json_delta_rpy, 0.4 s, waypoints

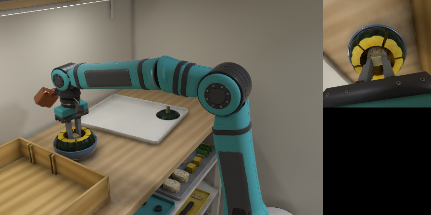R 710 185 77, 0 0 -100, -4 100 0, 24. Base. Camera -240 724 668, 63 -66 -42, -72 -69 1

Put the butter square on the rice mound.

{"arm": {"position": {"x": -0.5, "y": -0.4, "z": -1.3}, "grip": 0.31}, "base": {"forward": -0.1, "left": 0.0, "turn_left": 0.0}}
